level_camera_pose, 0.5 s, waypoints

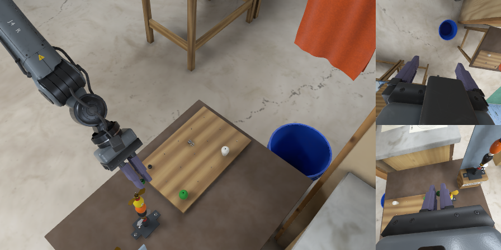R -107 756 339, 52 70 -48, -67 -1 -74, 14. L 631 449 936, 0 100 0, -68 0 -74, 94. Base. Camera 1040, 0 84 55, 100 0 0
R473689335552570452433499426014 L658612484500600500432500426094 B500500500

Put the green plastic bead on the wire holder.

R469689330552571453433500426010
